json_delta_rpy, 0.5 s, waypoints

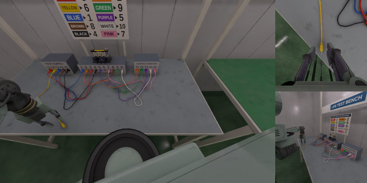R 522 327 65, 1 0 -100, 57 -82 0, 36. Base. Head -18 52. Camera 227 -23 527, 59 -19 -79, -31 -95 0

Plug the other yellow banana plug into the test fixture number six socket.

{"arm": {"position": {"x": 1.3, "y": -2.5, "z": -42.0}, "rotation": {"roll": 0.1, "pitch": 0.5, "yaw": -0.5}, "grip": 0.23}, "base": {"forward": -0.2, "left": -0.5, "turn_left": 0.0}}
